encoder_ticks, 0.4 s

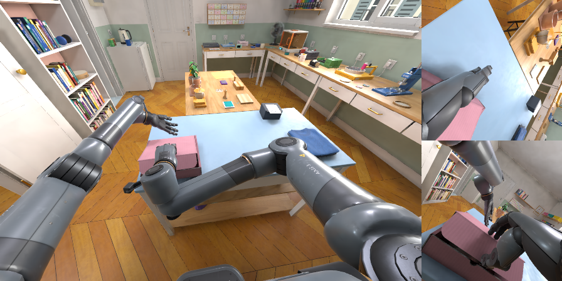R joints 68 26 -86 116 6 -98 103, 502 105 143, 42 2 -91, 91 3 42, 45, tips 17 16 123, 26 77 125, 6 78 124, -15 78 121. L joints 66 28 -37 39 103 -64 83, 776 69 150, 4 -100 -3, -41 -4 91, 22, tips 58 -103 74, 32 -129 104, 6 -153 102, -22 -144 97. Torso joints 579. Base. Head -9 43. Camera 132 -12 579, 72 -11 -68, -15 -99 0
2822,2345,1068,3371,2117,938,3214,45,17,16,123,26,77,125,6,78,124,-15,78,121,2798,2363,1629,2489,3225,1322,2997,22,58,-103,74,32,-129,104,6,-153,102,-22,-144,97,579,0,0,2048,1950,2537

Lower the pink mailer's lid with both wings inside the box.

2822,2347,1069,3368,2118,942,3213,45,17,16,123,26,77,124,6,77,124,-16,78,121,2805,2358,1631,2475,3225,1318,2991,22,58,-103,74,32,-129,103,6,-153,102,-22,-144,97,579,0,0,2048,1949,2537
